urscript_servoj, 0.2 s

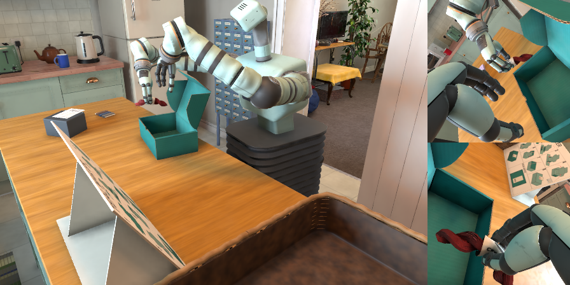R joints 96 54 -55 90 127 -84 18, 556 -64 162, -6 3 -100, 42 91 0, 7, tips 13 28 105, 18 48 105, 4 48 105. L joints 98 56 -41 75 150 -109 -1, 558 135 263, 3 -9 -99, -8 99 -10, 44, tips 13 -11 105, 18 -67 105, 4 -68 105. Torso joints 176. Base. Camera 912 1093 522, -44 -80 -41, -88 48 -1
servoj([1.6752, 0.9506, -0.9671, 1.5674, 2.2189, -1.4592, 0.3091]) # right
rq_move(232) # right
set_thumb([0.013, 0.028, 0.105]) # right
set_index([0.018, 0.048, 0.105]) # right
set_middle([0.004, 0.048, 0.105]) # right
servoj([1.7170, 0.9842, -0.7167, 1.3058, 2.6249, -1.8984, -0.0237]) # left
rq_move(115) # left
set_thumb([0.013, -0.011, 0.105]) # left
set_index([0.018, -0.067, 0.105]) # left
set_middle([0.004, -0.068, 0.105]) # left
set_torso([0.176])
set_base([0.000, 0.000, 0.0000])

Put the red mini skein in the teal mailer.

servoj([1.6733, 0.9534, -0.9657, 1.5687, 2.2201, -1.4589, 0.3073]) # right
rq_move(255) # right
set_thumb([0.013, 0.031, 0.104]) # right
set_index([0.018, 0.047, 0.105]) # right
set_middle([0.004, 0.047, 0.105]) # right
servoj([1.7191, 0.9818, -0.7181, 1.3055, 2.6234, -1.8980, -0.0220]) # left
rq_move(114) # left
set_base([0.000, -0.004, 0.0075])
